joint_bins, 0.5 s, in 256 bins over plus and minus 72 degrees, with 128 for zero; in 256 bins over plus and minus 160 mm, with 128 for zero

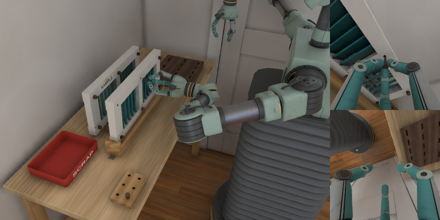R joints 121 55 -96 117 -108 123 -110, 394 -271 268, 0 0 -100, 64 -77 0, 62, tips 0 -39 147, 33 19 146, -34 20 147. L joints 78 35 -103 125 18 -115 -42, 600 131 195, 100 1 1, -1 0 100, 9, tips 0 13 145, 10 -5 146, -11 -7 146. Torso joints 342. Base. Camera 181 1078 847, 28 -74 -61, -93 -37 2

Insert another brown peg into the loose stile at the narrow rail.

128 128 128 128 128 128 128 112 128 128 128 128 128 128 128 128 128 130 128 127 124 126 133 128 21 128 128 128 129 128 129 128 128 127 128 128 128 128
